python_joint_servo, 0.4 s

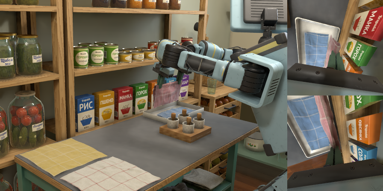R joints 117 17 -80 71 74 -90 -38, 652 -90 171, 26 1 -97, 97 1 26, 2. L joints 129 17 -100 72 -90 78 -35, 650 90 173, 26 0 -96, 96 0 26, 2. Torso joints 394. Base. Camera -473 1485 575, 64 -73 -25, -74 -67 3
right.servo_j([2.043, 0.288, -1.397, 1.236, 1.294, -1.567, -0.655])
right.gripper.move(0.002)
left.servo_j([2.251, 0.297, -1.748, 1.252, -1.571, 1.358, -0.612])
left.gripper.move(0.002)
torso.move(0.394)
base.move(0.000, 0.000, 0.000)

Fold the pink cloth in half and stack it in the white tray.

right.servo_j([2.044, 0.287, -1.398, 1.236, 1.293, -1.568, -0.654])
right.gripper.move(0.004)
left.servo_j([2.252, 0.300, -1.748, 1.255, -1.572, 1.358, -0.611])
left.gripper.move(0.004)
base.move(0.000, -0.005, 0.000)
